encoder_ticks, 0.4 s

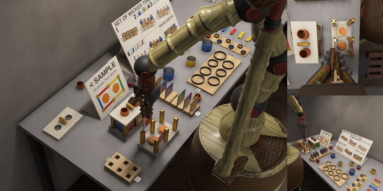R joints -35 -13 36 117 -7 43 125, 341 196 182, 1 -9 -100, -100 -9 0, 2. Torso joints 258. Base. Camera -300 985 1398, 44 -52 -74, -75 -66 2
1644,1904,2453,3374,1974,2540,3474,2,258,0,0,2048

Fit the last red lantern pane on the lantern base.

1646,1906,2458,3376,1976,2527,3472,0,258,0,0,2048
